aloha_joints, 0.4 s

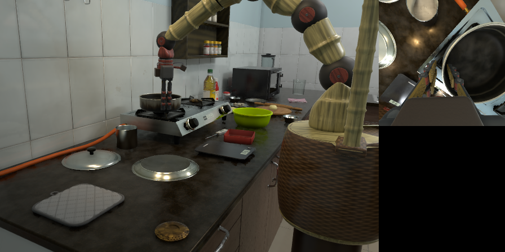R joints 0 32 18 74 -3 53 -42, 731 -12 172, 5 -5 -100, 70 -71 7, 30. Torso joints 256. Base. Camera 7 1172 425, 44 -87 -25, -89 -46 2
[-0.001, 0.552, 0.319, 1.294, -0.060, 0.926, -0.742, 0.23, 0.256, 0.000, 0.000, 0.000]

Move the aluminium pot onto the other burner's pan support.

[0.001, 0.548, 0.318, 1.296, -0.060, 0.928, -0.744, 0.23, 0.256, 0.000, 0.000, 0.000]
